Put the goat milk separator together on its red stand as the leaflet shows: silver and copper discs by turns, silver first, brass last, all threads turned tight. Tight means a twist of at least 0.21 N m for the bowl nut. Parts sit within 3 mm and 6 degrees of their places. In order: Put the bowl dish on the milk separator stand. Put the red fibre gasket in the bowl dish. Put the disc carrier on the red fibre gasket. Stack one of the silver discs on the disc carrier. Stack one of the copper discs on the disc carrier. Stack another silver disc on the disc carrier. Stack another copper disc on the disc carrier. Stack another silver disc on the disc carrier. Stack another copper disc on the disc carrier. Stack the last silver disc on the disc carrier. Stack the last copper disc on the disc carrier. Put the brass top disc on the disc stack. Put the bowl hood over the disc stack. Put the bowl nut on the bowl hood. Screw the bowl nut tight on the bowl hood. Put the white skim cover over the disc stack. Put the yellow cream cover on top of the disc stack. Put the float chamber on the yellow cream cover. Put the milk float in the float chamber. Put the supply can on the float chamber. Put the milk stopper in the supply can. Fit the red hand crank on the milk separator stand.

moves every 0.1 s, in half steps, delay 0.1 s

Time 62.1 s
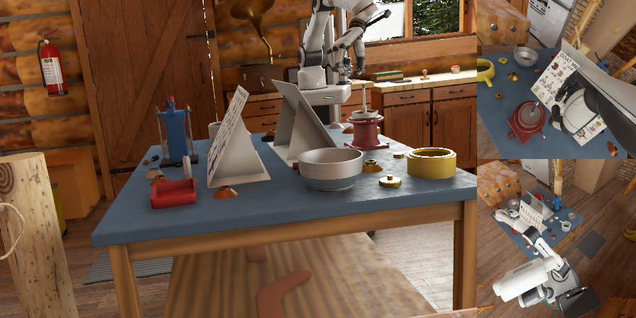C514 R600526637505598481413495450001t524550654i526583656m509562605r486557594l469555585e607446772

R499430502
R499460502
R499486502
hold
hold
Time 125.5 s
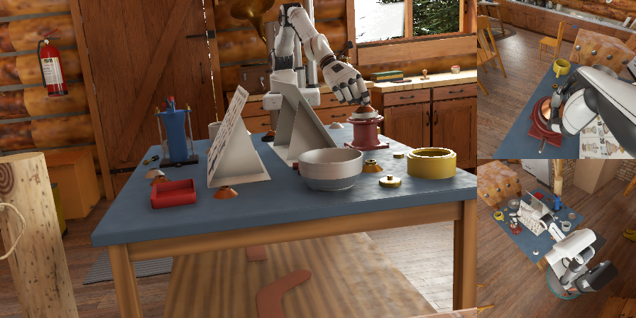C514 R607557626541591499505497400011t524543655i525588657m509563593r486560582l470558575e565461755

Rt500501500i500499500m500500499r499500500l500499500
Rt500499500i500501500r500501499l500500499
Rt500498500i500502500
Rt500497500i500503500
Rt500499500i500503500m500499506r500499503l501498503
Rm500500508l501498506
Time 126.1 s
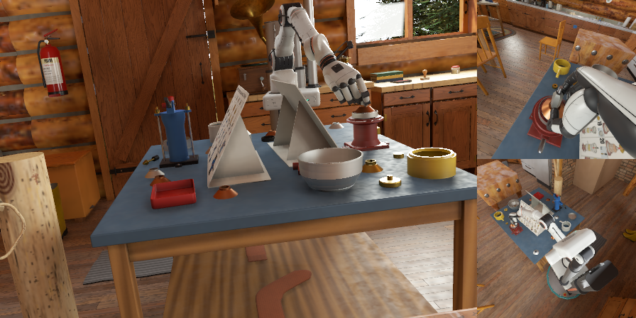C514 R607557626541591499505497400015t524541655i525590657m509563592r486560582l469558575e565461755

Rm500500509r500496506
Rm499499507r500497505
Ri500500499r500498505l500500502
Rm500500502l500500502
Rm500500501r500500503l500500502
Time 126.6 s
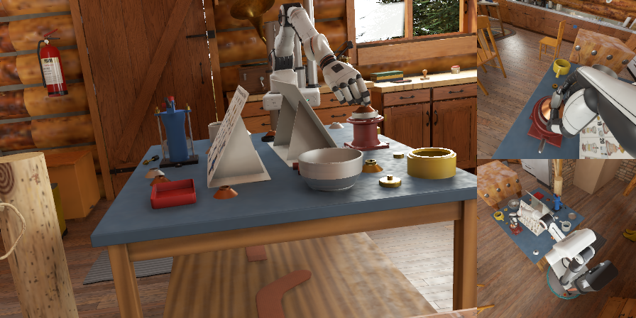C514 R607557626541591499505497400014t524541655i525592656m509562604r486556591l469556581e565461755

Rm500500501r500501502l501500502
R498492502m500500501l501500502
R498472502r499501501
R498446502l500499501
R498418502
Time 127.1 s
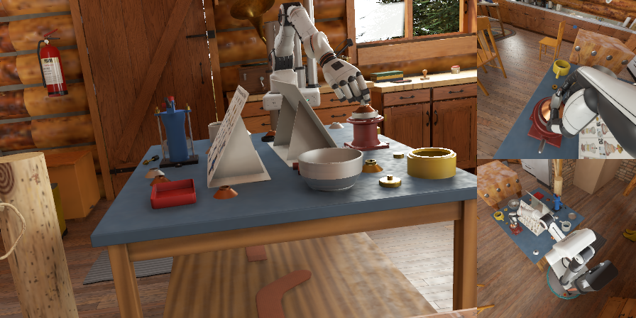C514 R607551626541591499505497400014t524541655i525592656m509562605r486557594l470556584e565459756

R498404506502498500500t500498500i499502500
R498404522502492500500
R497422542500484500500
R497448570500474500500
R497470594502466500500
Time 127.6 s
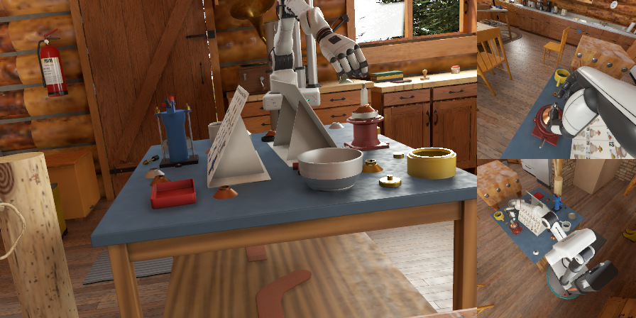C514 R607530635541591503516496401017t524539655i524594656m509562605r486557594l469555585e563448765

R498490602504462500500
R498504602504462500500
R497526598504464500500
R499546592504464500500
R499558588504466500500
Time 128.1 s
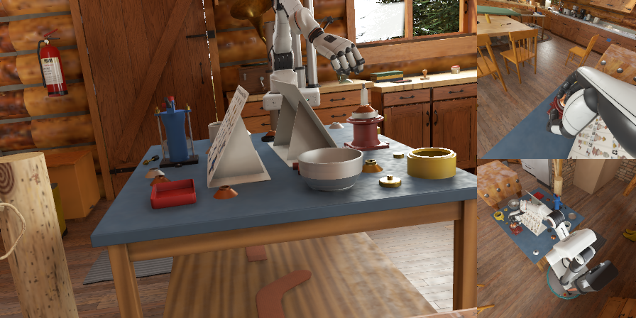C514 R606534662536592516547497412017t524539655i524594656m509562605r486557594l469555585e560440775

R499560588504468500500
R499558588504468500500
R499560588504466500500
R499560588504466500500
R501560590504468500500
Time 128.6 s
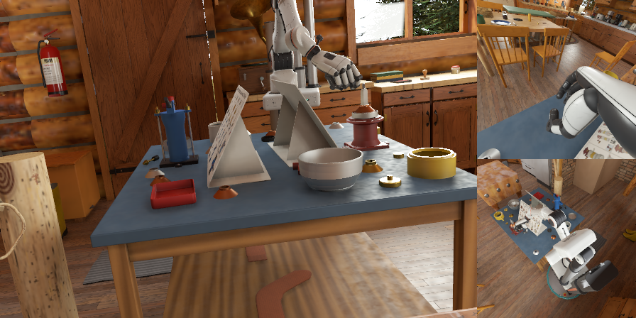C514 R606550686529592527571498430017t524539655i524594656m509562605r486557594l469555585e559439776

R501558588504468500500
R501560590504468500500
R501560590502468502500
R501558588502468502500
R499558590502468500500
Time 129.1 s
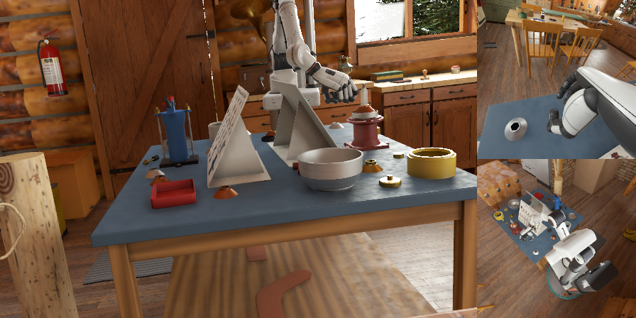C514 R606565708520592534587499451017t524539655i524594656m509562605r486557594l469555585e560439775

R499560588502468500500
R501558588502468502500
R502554584504470502500
R501540564502476500500
R499526542502482500500
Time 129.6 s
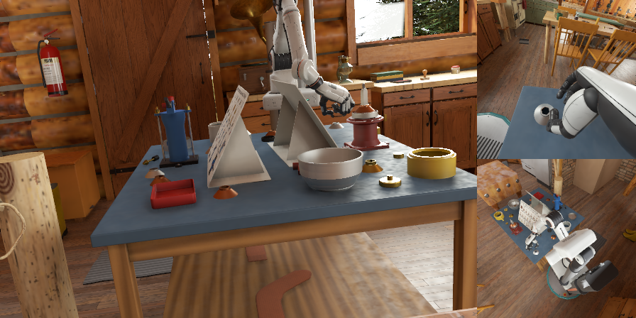C514 R606581732508591540598500479017t524539655i524594656m509562605r486557594l469555585e563442772

R500514526
R499506512
R498502506
hold
R498500502
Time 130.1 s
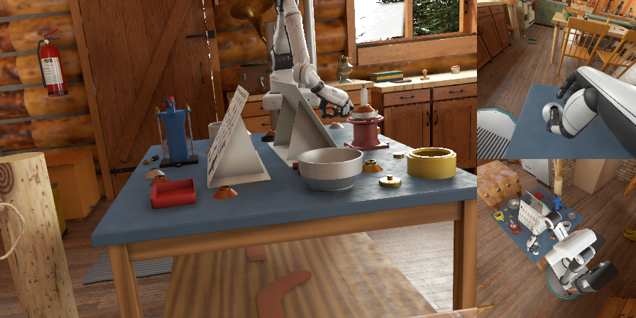C514 R606583736506591541599501483017t524539655i524594656m509562605r486557594l469555585e563443771

hold
hold
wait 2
R498512500498500500500
R498526500
R500528500498500500500
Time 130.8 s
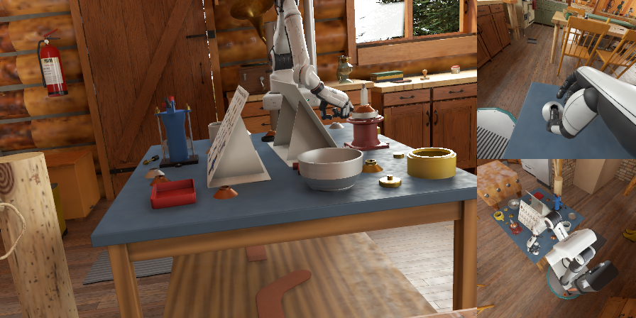C514 R606586736506591540599501483017t524539655i524594656m509562605r486557594l469555585e564444769

R500522500
R498512502
hold
hold
Rt500504500i500497500
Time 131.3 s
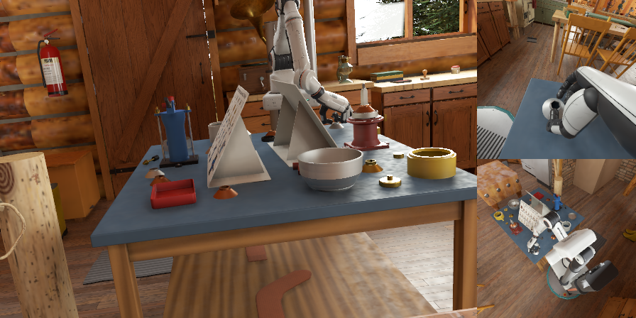C514 R606590735506592540599501483017t524539655i524594656m509562605r486557594l469555585e564446767

Rt500506500i501495500
hold
Rt500498500i501495500
Ri500499500
Rt500500499i500498499m500500499r500500499l501500499
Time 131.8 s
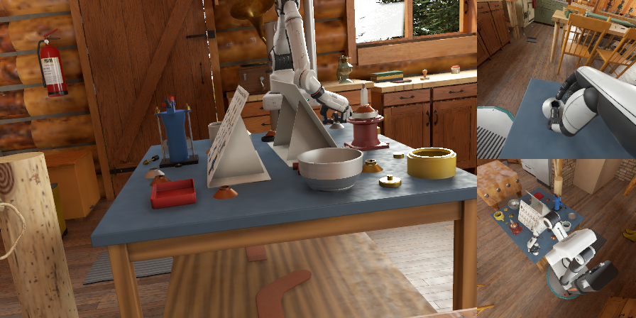C514 R606590735506592540599501483011t524542655i525588657m509562605r486557594l469555585e564446767

Rt500505498i500496498m500500496r500500496l501501496
Rt500506498i500495498m500500495r500500496
Rm500500495r500500496l501501496
Rt501506498i501495498m500500495r500500496l501501497
Ri501494498m500500496r500501496l501501497
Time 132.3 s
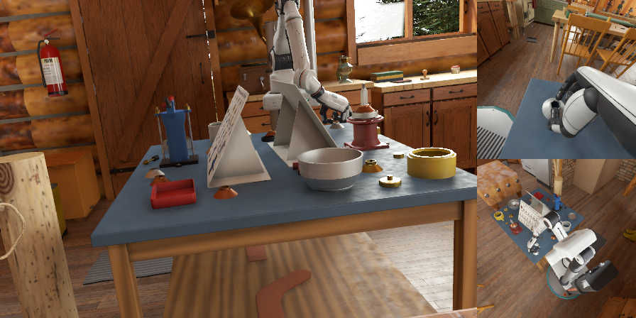C514 R606590735506592540599501483011t524543654i525588656m509562598r486557588l470557579e564446767

Rt501507498m500500496r500501496l500501497
Rm500500496r500501496l500501497
Rm500500496r500501496l500501497
R500500500m500501496r500501497l500501497
hold
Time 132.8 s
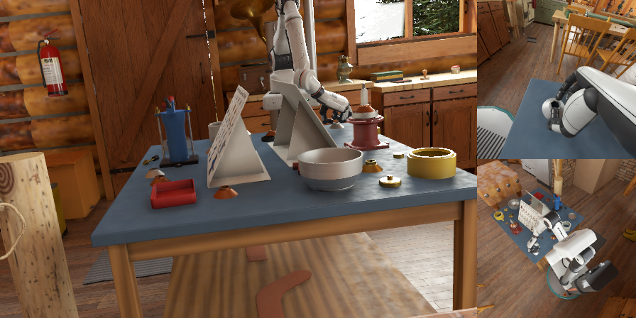C514 R606590735506592540599501483011t524543655i525588656m509562591r486558582l469559574e564446767

R500500502m500502498r499502498l500501498
hold
hold
R498484502r500502499
R498466500
R499446482500506500500
